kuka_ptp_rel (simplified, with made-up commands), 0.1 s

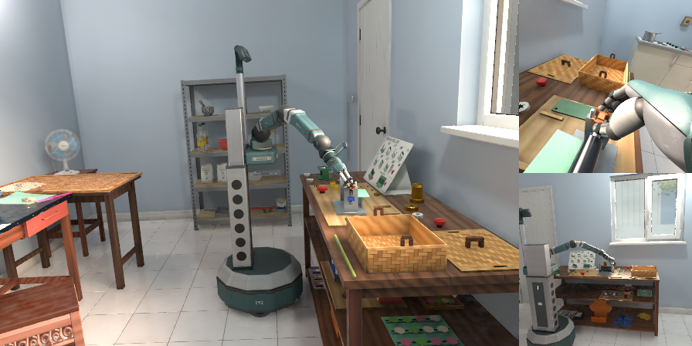R joints 64 63 54 16 43, 450 -713 149, 49 -7 -87, -12 -99 1, 21, tips 15 29 124, 24 64 126, 6 65 125. Torso joints 608. Base. Camera 108 -2320 543, -3 98 -20, 100 2 -5

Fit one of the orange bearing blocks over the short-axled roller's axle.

PTP_REL {A1 0.00, A2 0.42, A3 -0.08, A4 -0.34, A5 0.00}
GRIP(5.9)
